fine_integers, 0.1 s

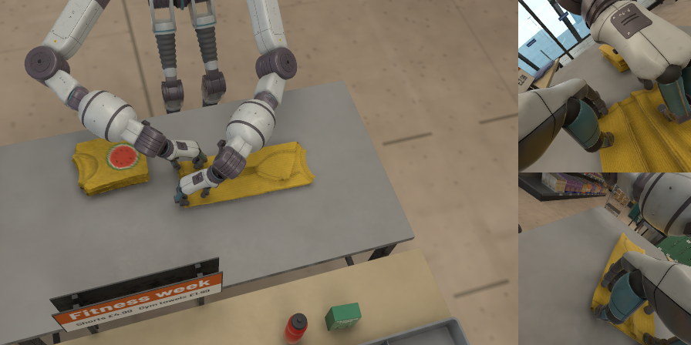R 684 -153 23, 1 1 -100, -1 100 1, 41, tips 21 27 153, 30 89 154, 6 88 154. L 820 -155 26, 0 1 -100, 0 100 1, 42, tips 21 -27 153, 30 -89 155, 6 -89 154. Base. Camera 1715 -312 1795, -46 20 -87, 27 96 7
68424,-15264,2261,-120,31309,80,4138,2118,2685,15311,3006,8907,15424,577,8818,15365,81984,-15507,2568,-19,-31374,-92,4190,2134,-2702,15277,3002,-8943,15450,582,-8922,15423,0,0,0

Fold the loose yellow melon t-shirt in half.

68413,-15379,1877,-120,31351,-3,4257,2100,2688,15306,3001,8876,15400,577,8992,15476,81978,-15509,2407,-23,-31374,-101,4164,2148,-2684,15279,2999,-8862,15446,586,-8853,15424,3,-3,1
